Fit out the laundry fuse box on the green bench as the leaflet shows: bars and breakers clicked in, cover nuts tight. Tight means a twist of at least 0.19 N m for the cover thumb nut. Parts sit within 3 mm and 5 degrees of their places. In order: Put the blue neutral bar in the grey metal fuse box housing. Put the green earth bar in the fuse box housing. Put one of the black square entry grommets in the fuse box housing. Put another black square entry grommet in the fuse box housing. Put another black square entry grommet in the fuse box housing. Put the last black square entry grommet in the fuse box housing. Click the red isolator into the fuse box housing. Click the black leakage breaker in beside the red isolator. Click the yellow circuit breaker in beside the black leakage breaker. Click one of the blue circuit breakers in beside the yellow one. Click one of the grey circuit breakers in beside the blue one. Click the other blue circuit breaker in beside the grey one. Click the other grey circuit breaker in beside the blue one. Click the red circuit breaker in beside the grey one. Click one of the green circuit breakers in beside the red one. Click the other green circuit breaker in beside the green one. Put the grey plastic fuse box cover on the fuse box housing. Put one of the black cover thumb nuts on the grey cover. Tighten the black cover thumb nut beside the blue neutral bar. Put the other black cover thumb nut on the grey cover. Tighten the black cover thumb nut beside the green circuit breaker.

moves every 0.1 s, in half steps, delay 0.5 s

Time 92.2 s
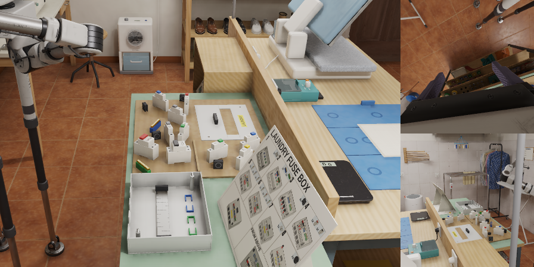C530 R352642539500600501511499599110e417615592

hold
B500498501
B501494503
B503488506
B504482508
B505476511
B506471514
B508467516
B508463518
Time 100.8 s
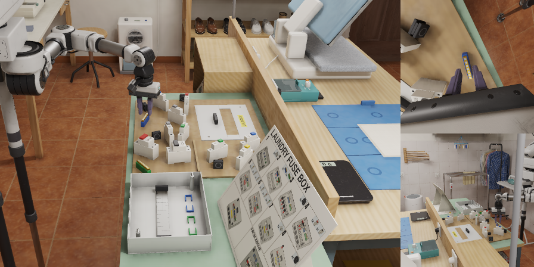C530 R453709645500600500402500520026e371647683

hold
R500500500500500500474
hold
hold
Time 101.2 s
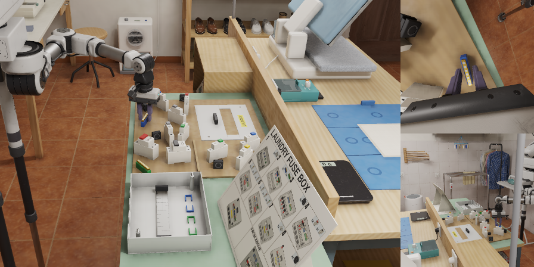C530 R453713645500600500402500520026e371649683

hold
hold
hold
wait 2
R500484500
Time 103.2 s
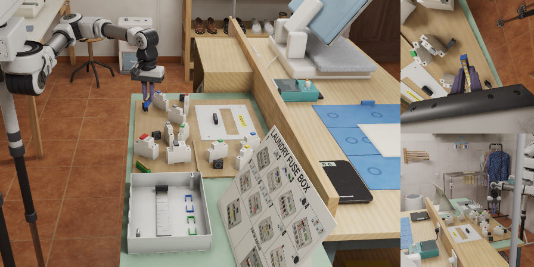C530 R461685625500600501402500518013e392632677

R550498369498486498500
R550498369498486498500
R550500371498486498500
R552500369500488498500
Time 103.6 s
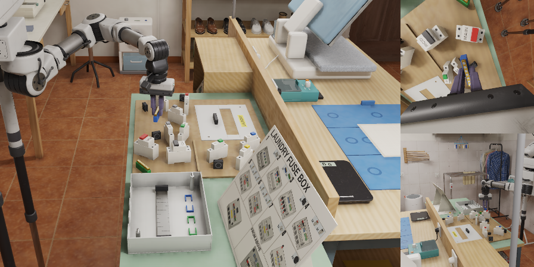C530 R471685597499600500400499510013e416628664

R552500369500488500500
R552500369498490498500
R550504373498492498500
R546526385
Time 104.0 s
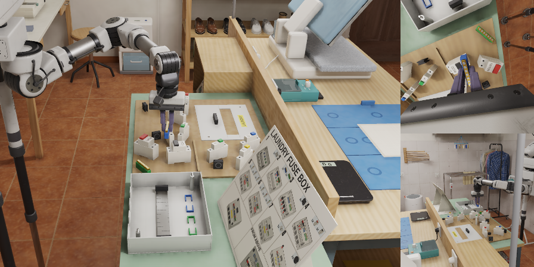C530 R482685570500600500400500499013e435626643

R539552404500498498500
R528580439
R517596470
R507590493
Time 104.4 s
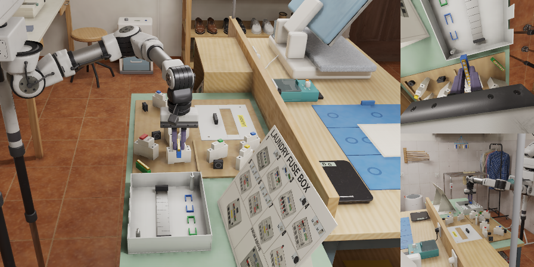C530 R492685542499600500400499491013e448627617

R504570500
R502540502
R500516502
hold
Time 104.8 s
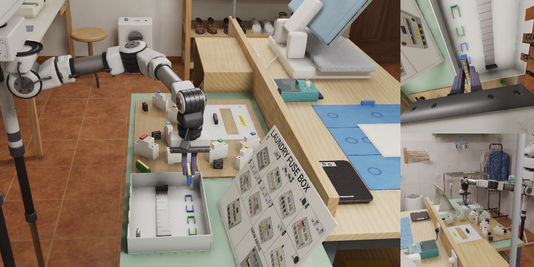C530 R499697525500600501401500490013e453636602

hold
hold
hold
hold
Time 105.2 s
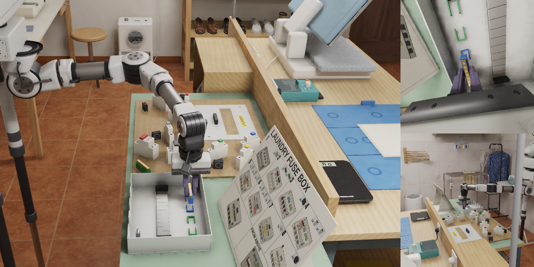C530 R499710524500600500401500490013e453641602

R498512498
R496522496
R498522496
R500512498
R500510500
R500510500
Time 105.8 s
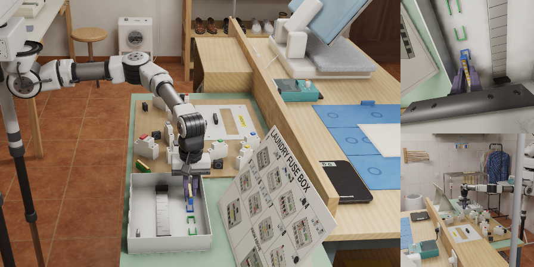C530 R499710524500600500401500490013e453641602

hold
hold
hold
R500510500
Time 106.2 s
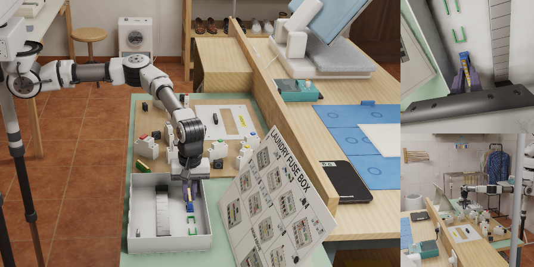C530 R499714524500600500401500490013e453643601

R500520500
R500524500
R500530500
R500532500
R500528502
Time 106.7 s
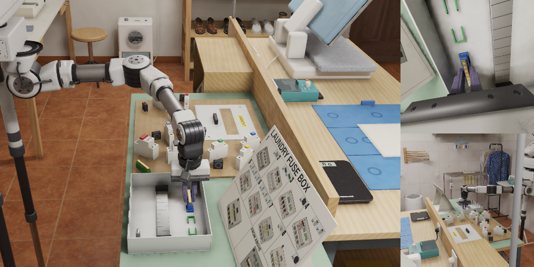C530 R499715524500600500401500490013e453644601

R500520502
R500510502
R500500500
R500494500
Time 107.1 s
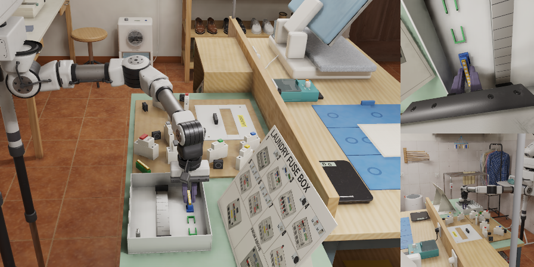C530 R499716524501600500401501490013e454644600

R500492500
hold
hold
R500492500500500500511
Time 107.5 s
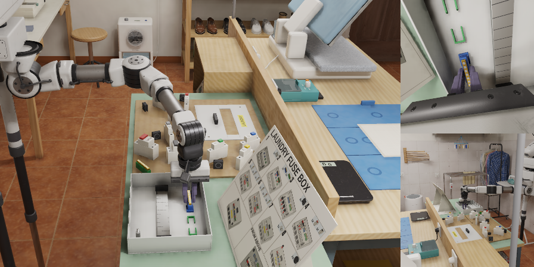C530 R499716524500600500401500490013e453644601

hold
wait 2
R498502502500500500500
hold
hold
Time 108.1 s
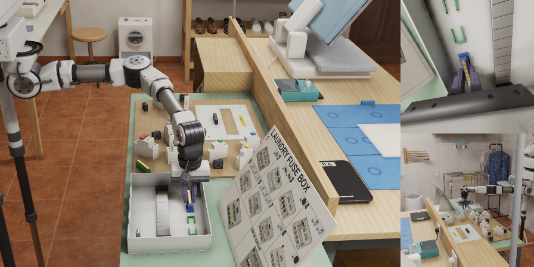C530 R499715524500600500401500490014e453643601

hold
R500484500
R500464500500500500503
R500430500
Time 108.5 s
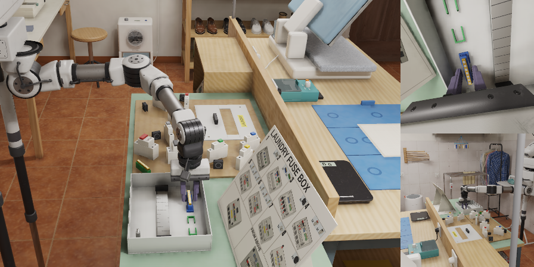C530 R499715524501600500401501490024e453643601

R496404502
R483400516500494500500
R467414533500488500500
R441448560500478502500
R421480582500466502500e471478603
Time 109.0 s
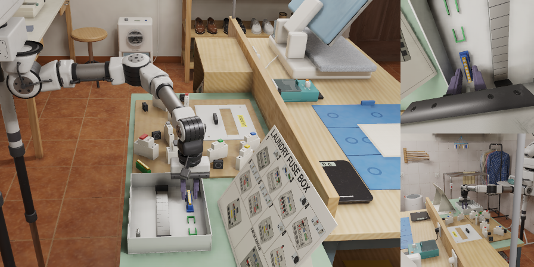C530 R499710524501600500401501490024e453639602

R408498595500454502500
R403502599500448502500
R401504600500450502500
R404508595500456502500
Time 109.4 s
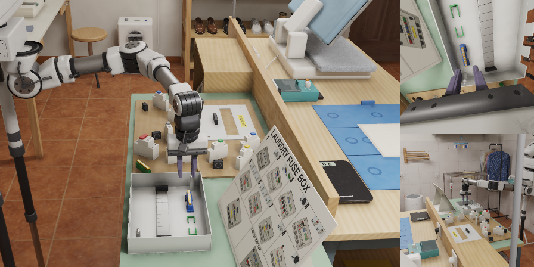C530 R494690528501600500401501484027e450629611

R423526577500466502500
R445546555500478502500
R471560529500488502500
R489560511
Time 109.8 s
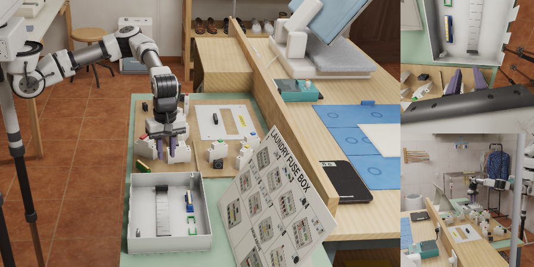C530 R475689548501600500412501453027e440624635

R498540502
R500518500
hold
hold
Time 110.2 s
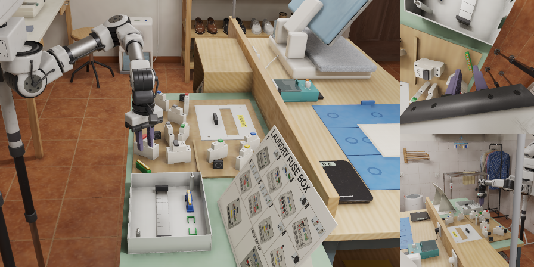C530 R462694562501600500423501436027e432624646

hold
hold
hold
R500514498
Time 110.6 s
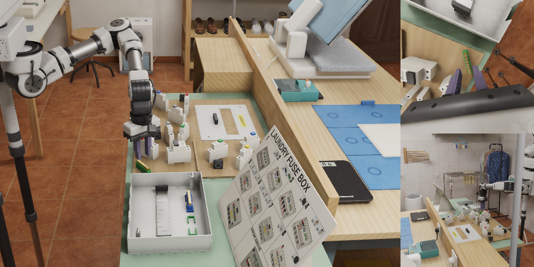C530 R460702563500600500424500435027e432627647

R500530496
R500540496
R500542498
R500534500
R500524500
R500512500
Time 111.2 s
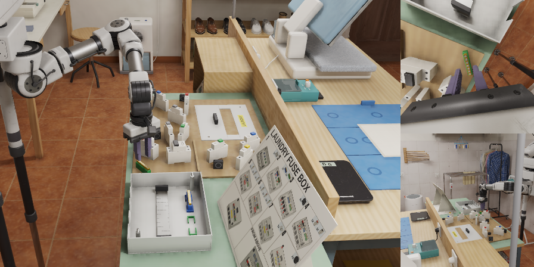C530 R460705563500600500424500435027e433629647

R500504498
hold
hold
hold
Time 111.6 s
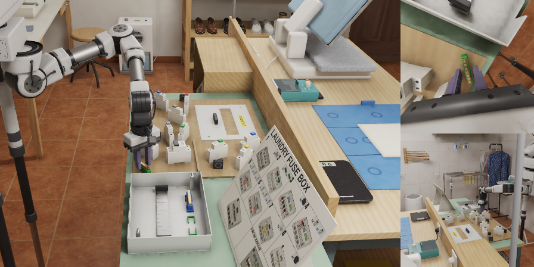C530 R460712562500600500424500435027e435632646

R500500500500502500473
hold
hold
hold
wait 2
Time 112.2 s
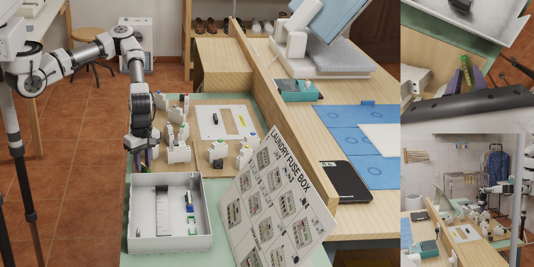C530 R460713562500600500424500435027e435632646

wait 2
R500486500
R500464500
R500428500
R500402498
R507394487
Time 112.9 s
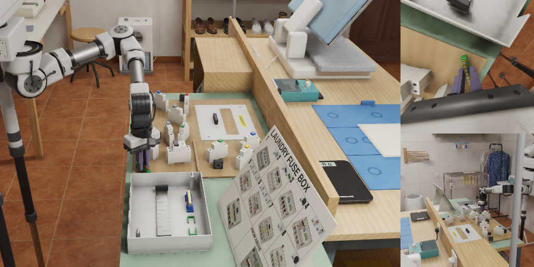C530 R460713562500600500424500435013e435632646

R518408472500504500500
R539442440500512502500
R558474410500518502500
R570494389500528500500
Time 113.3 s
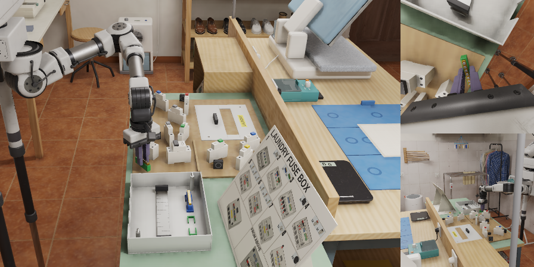C530 R460702562500600500424500436013e432626647

R575498383500536498500
R577498380500540498500
R579500378498542498500
R579502378498542498500
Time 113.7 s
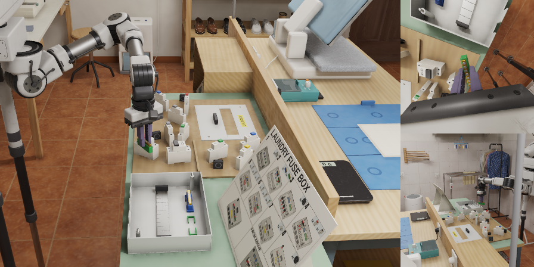C530 R466686553499600500420500440013e438621636

R577506380500538496500
R572524391500530496500
R564550406500522498500
R544580436500512498500
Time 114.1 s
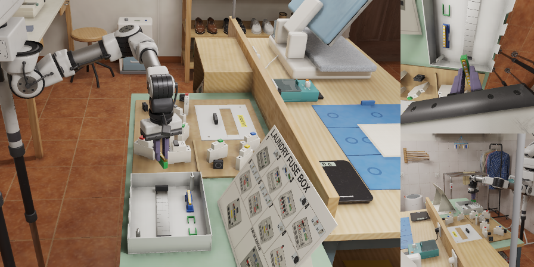C530 R481686529499600500408499462013e449626609

R527598465500506496500
R513592489
R506574497
R502544500
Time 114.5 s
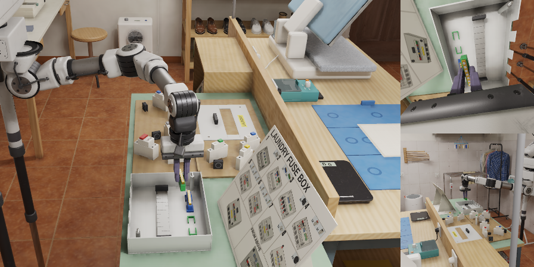C530 R496689506499600500401499486013e452633580

R500518500
hold
hold
hold
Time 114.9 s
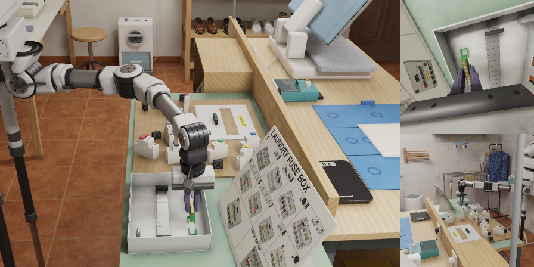C530 R501707499500600500400500490013e452643574

hold
hold
R502504502
R502510502
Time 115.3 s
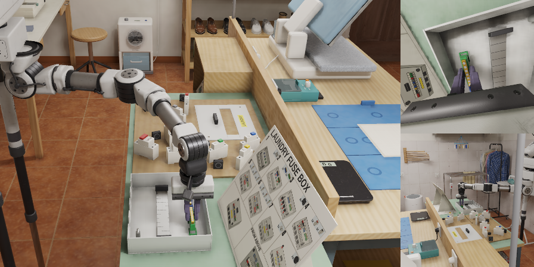C530 R501711499500600500401500490013e452644574

R502514500
R500512500
R500510500
R500510500
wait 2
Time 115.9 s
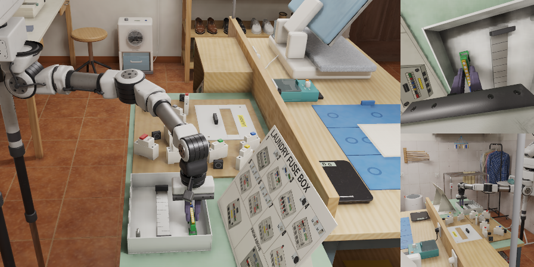C530 R501713499500600500401500490013e452645574

hold
R500510502
R500520502
R500526502
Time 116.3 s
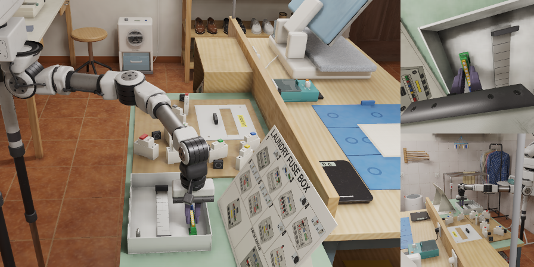C530 R501715499500600500401500490013e452646574

R500532500
R500534502
R500530502
R500522502
R500512502
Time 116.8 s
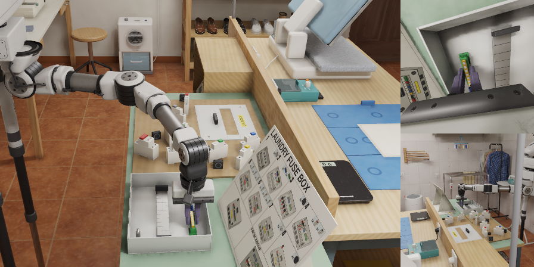C530 R501715499501600500401501490013e452647574

R500502502
R500496502
R500494502
hold
hold
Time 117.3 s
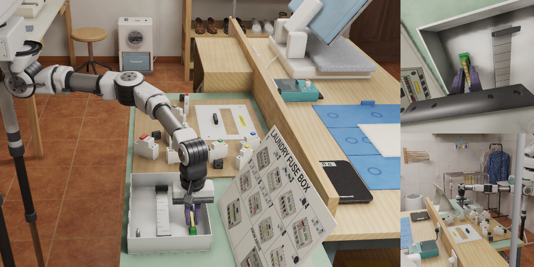C530 R501715499501600500401501490013e452647574

R500494502500500500511
hold
hold
hold
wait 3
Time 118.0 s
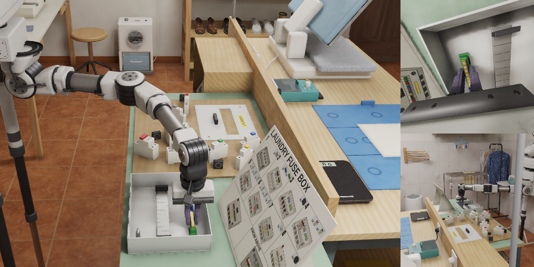C530 R501715499501600500401501490013e452646574

hold
hold
R500486500
R500468500
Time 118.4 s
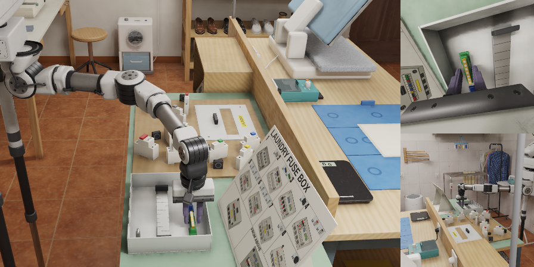C530 R502714499501600500401501490024e452646574

R500434500
R498410502500500500503
R503400512500494500500
R507412530500484500500
R518444561500464500500
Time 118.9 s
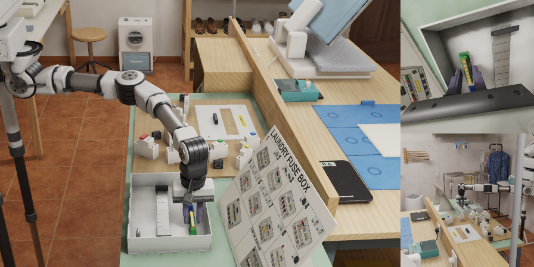C530 R502713499501600500401501490024e452644574

R527476592500446502500
R533494613500432502500
R536498625500426502500
R536500629500422500500
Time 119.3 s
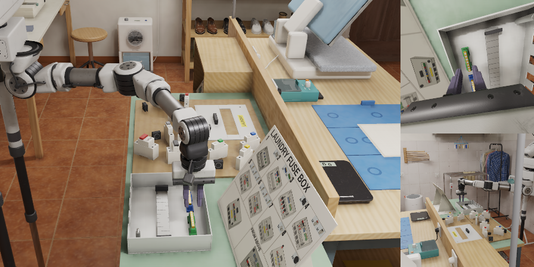C530 R502695501501600500401501487024e451635577

R536502631500420500500
R536502629498422500500
R538500629498422502500
R538500625500424502500
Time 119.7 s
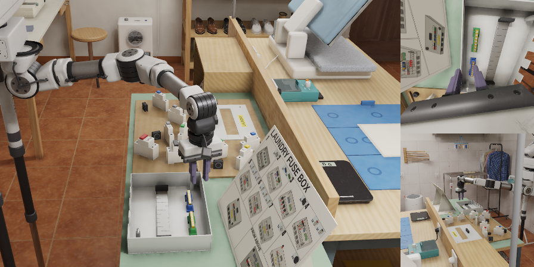C530 R507689517500600500411500455027e452632589

R533506615500430500500
R524526590500446500500
R518546563500464500500
R511558531500482500500
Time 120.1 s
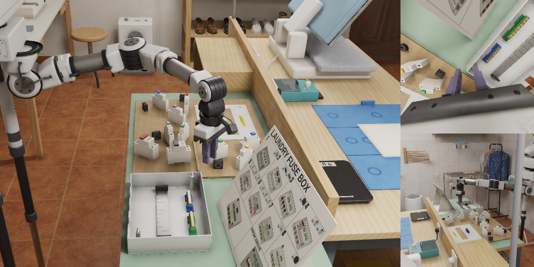C530 R515689547500600500456500410027e450630612

R505556512
R500536500
R500514500
hold
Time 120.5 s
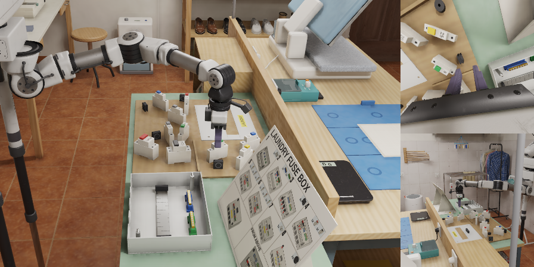C530 R521693569500600500500500400027e447632622

R500500500
hold
hold
hold
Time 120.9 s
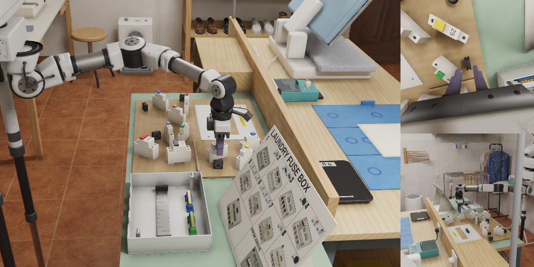C530 R522702572500600500505500400027e448635623

R500516498500498500500
R500532498
R500544498500498500500
R500544498
R500538498
R502526500
R500512500
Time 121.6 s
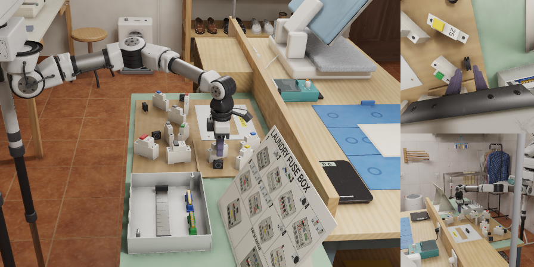C530 R522704571500600500505500400027e448637623

R500506500
hold
hold
hold
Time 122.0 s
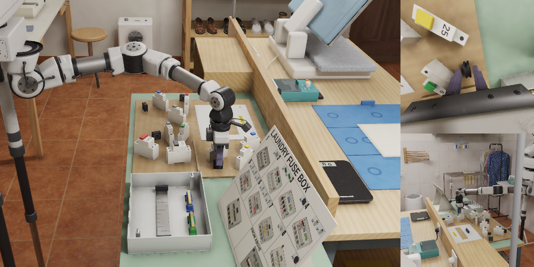C530 R522712571500600500506500400027e449641622

R500500500500498500473
hold
R500500500500500500500
hold
